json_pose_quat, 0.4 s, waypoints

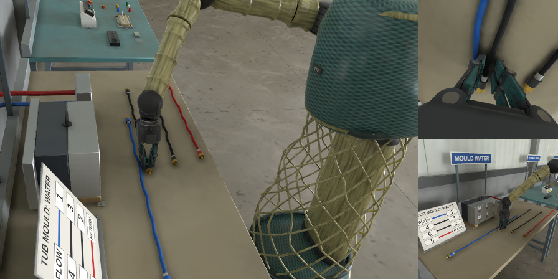R 809 -1 20, 1 9 -100, -100 0 -1, 22. Camera 1036 1191 925, -30 -78 -54, -95 28 12
{"arm": {"position": [0.809, -0.001, 0.020], "rotation": [0.035, -0.708, 0.705, 0.026], "gripper": 0.022}}

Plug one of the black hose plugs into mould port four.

{"arm": {"position": [0.809, -0.001, 0.018], "rotation": [0.036, -0.708, 0.705, 0.026], "gripper": 0.000}}
